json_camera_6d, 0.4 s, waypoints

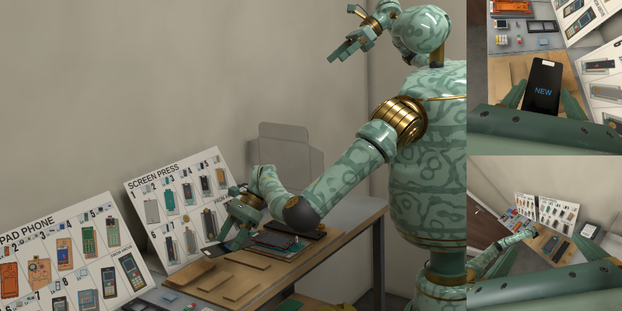R 315 -297 1894, -75 66 -2, -13 -12 98, 110. L -16 245 1757, -51 86 -5, -47 -23 85, 68. Base. Camera 1705, -8 -95 -29
{"right": {"position": [0.315, -0.297, 1.894], "rotation": [-0.644, -0.745, -0.172, -0.129, -0.115, 0.985], "gripper": 0.110}, "left": {"position": [-0.016, 0.245, 1.757], "rotation": [-0.721, -0.455, -0.523, -0.473, -0.229, 0.851], "gripper": 0.068}, "base": [0.000, 0.000, 0.000]}

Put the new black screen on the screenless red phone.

{"right": {"position": [0.315, -0.297, 1.893], "rotation": [-0.644, -0.746, -0.172, -0.129, -0.116, 0.985], "gripper": 0.110}, "left": {"position": [0.032, 0.225, 1.812], "rotation": [-0.815, -0.540, -0.210, -0.054, -0.291, 0.955], "gripper": 0.062}, "base": [0.000, 0.000, 0.000]}
